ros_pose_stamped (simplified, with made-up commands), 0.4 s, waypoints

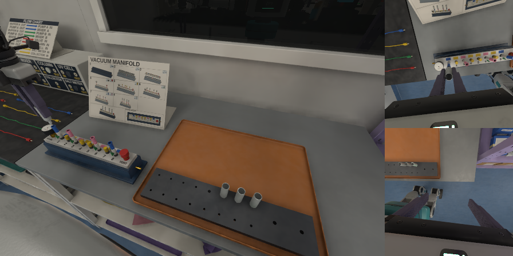R 307 -316 405, 0 0 -100, 0 -100 0, 128. L 314 694 202, 0 0 -100, 14 -99 0, 21. Base. Head 27 42. Camera 144 38 535, 66 34 -67, 45 -89 0
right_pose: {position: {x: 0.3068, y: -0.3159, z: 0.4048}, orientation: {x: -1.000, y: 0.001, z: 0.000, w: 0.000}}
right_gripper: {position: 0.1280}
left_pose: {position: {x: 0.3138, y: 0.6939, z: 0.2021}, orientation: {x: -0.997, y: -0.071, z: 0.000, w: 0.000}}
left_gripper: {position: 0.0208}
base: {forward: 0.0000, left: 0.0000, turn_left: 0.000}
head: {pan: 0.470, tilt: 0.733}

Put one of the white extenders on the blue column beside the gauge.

right_pose: {position: {x: 0.3076, y: -0.3155, z: 0.4044}, orientation: {x: -1.000, y: 0.001, z: 0.000, w: 0.000}}
left_pose: {position: {x: 0.3135, y: 0.6944, z: 0.1938}, orientation: {x: -0.998, y: -0.068, z: -0.002, w: -0.001}}
left_gripper: {position: 0.0000}
head: {pan: 0.472, tilt: 0.733}
